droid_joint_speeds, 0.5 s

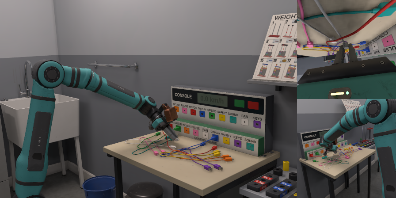R joints -10 9 109 -56 56 99, 782 -23 49, 40 -62 -68, 84 54 0, 15. Camera 67 -1405 531, 38 91 -18, 92 -39 -4

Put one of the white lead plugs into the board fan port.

[0.04, -0.01, -0.03, 0.02, -0.09, -0.15, 1.00]
